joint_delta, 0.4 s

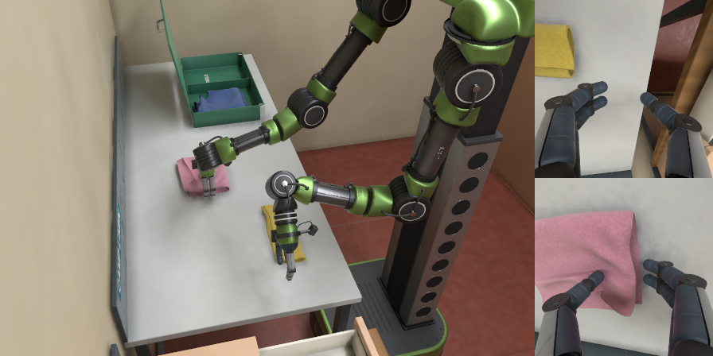R joints -9 30 50 -50 -91 -76, 628 -241 833, 0 -18 -98, 0 98 -18, 54, tips 0 -36 146, 12 34 147, -12 35 146. L joints -14 3 101 -49 -108 -92, 472 224 897, 1 12 -99, 4 99 12, 45, tips 0 32 146, 12 -31 147, -12 -31 147. Torso joints 698. Base. Camera 735 1053 1953, -18 -74 -65, -97 24 1

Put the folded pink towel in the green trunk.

R500499499501501501499t500501500i500500500m500500500 L500500500500500500501t500499500i500500500m500501500
